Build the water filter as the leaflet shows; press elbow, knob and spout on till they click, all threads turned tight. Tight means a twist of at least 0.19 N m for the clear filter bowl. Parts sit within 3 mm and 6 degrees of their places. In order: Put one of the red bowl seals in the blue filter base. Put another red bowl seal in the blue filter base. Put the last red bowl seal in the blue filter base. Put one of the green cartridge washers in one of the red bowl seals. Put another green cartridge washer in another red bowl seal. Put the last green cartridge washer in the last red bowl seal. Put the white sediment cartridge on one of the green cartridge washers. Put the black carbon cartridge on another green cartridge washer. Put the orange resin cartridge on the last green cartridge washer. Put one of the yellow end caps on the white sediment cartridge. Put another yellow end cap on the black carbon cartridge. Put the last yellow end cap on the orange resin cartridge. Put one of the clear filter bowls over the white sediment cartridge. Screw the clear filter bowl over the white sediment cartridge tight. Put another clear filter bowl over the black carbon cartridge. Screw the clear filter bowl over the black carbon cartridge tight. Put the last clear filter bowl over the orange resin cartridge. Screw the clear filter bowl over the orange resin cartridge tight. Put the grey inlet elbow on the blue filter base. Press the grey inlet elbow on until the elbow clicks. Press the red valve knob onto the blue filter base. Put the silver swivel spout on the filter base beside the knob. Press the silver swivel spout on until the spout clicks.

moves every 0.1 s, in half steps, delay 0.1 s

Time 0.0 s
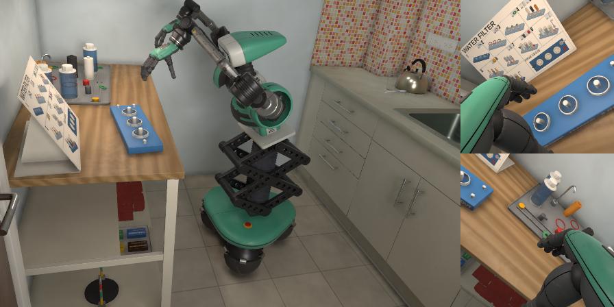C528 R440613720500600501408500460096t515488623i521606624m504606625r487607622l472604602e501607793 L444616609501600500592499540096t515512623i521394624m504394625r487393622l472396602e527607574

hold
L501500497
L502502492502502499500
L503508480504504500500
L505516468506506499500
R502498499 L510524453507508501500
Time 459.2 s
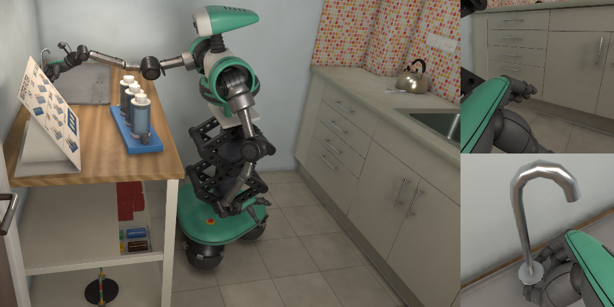C528 R302660685465578447416500555018t515524624i515571625m507544567r490540560l479540555e416644729 L573771615584554492461549422096t515512623i521394624m504394625r487393622l472396602e546681604

Rm500500497r500501498l500501498
hold
R500496500 L500498500
R500482500498500501500m500501498r499501499l500501499e505484493 L497490499499500503500e500488500
R502460499e513460481 L496474497e500472500
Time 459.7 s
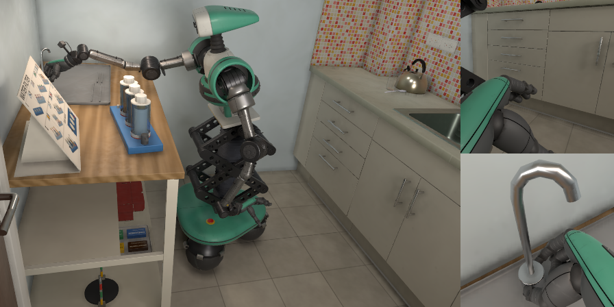C528 R302659685465578447416500555018t515524624i515571625m507544564r491541558l479541552e415644729 L573771615584554492461549422096t515512623i521394624m504394625r487393622l472396602e546681604

R504440500e518438474 L497458499e501456502
R506442499r500501499l500500499e518428471 L500448500e505452502
R502454499e516426475 L501448502e508452502
R499468498e515424478 L503456501e502458508
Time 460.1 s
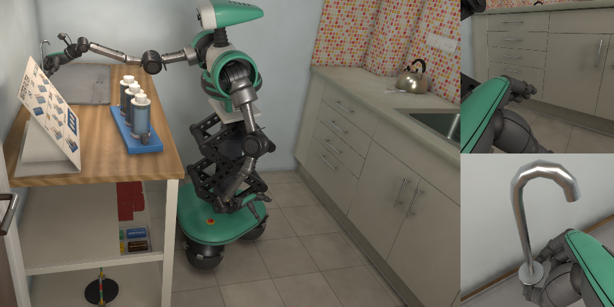C528 R302649685465577446416500555018t515524624i515571625m507545563r490542557l478542552e418633725 L572763615583556492461548421096t515512623i521394624m504394625r487393622l472396602e547674603

R499486498502500499500e513428483 L505472502e488470516
R499500498e509456488 L504488503501500497500
hold
L500500500
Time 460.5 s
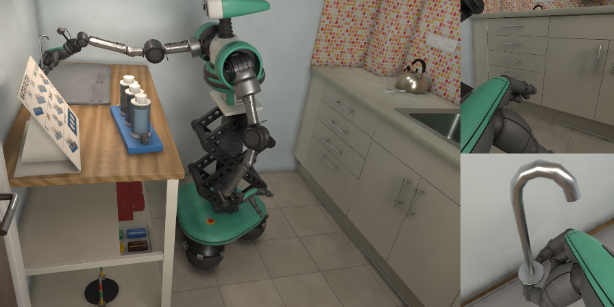C528 R302644685465577447416500555018t515524624i515571625m507545563r490542556l478541551e421619721 L573757615583555492461548422096t515512623i521394624m504394625r487393622l472396602e545667606

hold
R501494502
R504494500
R518494495500494500500
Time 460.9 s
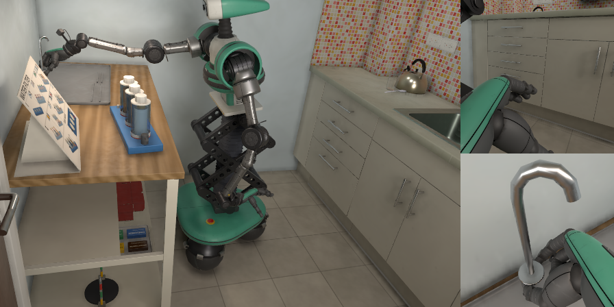C528 R301646685465577447416500555018t515524624i515571625m507545563r490542556l478541551e420620721 L573757615584554492461549422096t515512623i521394624m504394625r487393622l472396602e546668606

R536490487500486500500
R562486479500478500500
R584480469498472501500e524582539
R597480464498468501500e521570562
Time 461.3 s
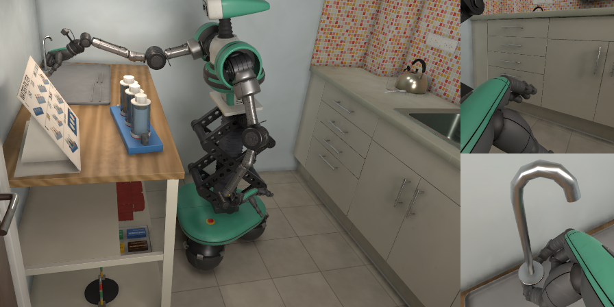C528 R308644682470577445412500548018t515524624i515571625m507545563r490542556l478541551e423631723 L573757615584554492461549422096t515512623i521394624m504394625r487393622l472396602e546668606

R601482459499466498500e517552566
R601486459499464498500e519544546
R598488458499464498500
R598490458499464498500
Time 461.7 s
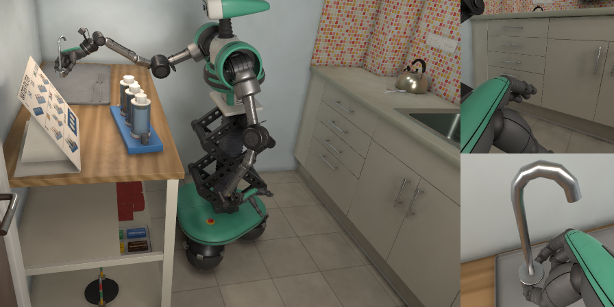C528 R326642675480577440405500530018t515524624i515571625m507545563r490542556l478541551e427643734 L573757615584554492461549422096t515512623i521394624m504394625r487393622l472396602e546668606

R598490458499464498500
R599492460497464499500
R598494458497464499500
R598496458499464498500
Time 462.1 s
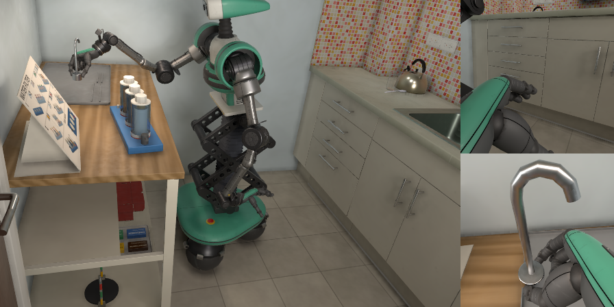C528 R349640665497577437400500504018t515524624i515571625m507545562r490542556l478541551e432650737 L573757615584554492461549422096t515512623i521394624m504394625r487393622l472396602e546668606

R599496456500464500500
R600498457500466500500
R600498457500466500500
R597498457499464498500
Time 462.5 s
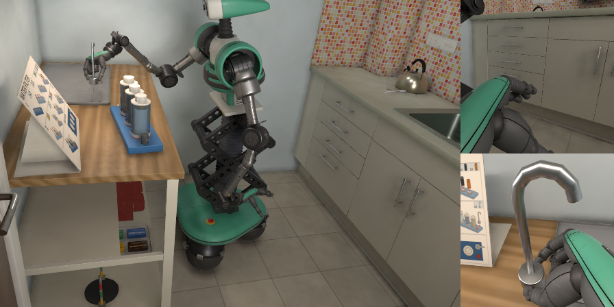C528 R366640657511577438402499483018t515524624i515571625m507545562r490542556l478541551e437655738 L573757615584554492461549422096t515512623i521394624m504394625r487393622l472396602e546668606

R593502457499464498500
R569516468499474498500
R540530485500486500500
R513526495
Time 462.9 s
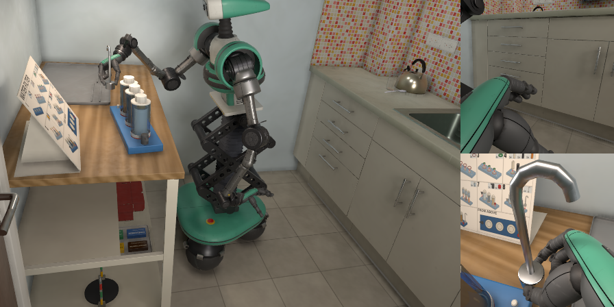C528 R387641648526577442409500459018t515524624i515571625m507545562r490542556l478541551e440658737 L573757615584554492461549422096t515512623i521394624m504394625r487393622l472396602e546668606

R502512499
R500500500
hold
hold
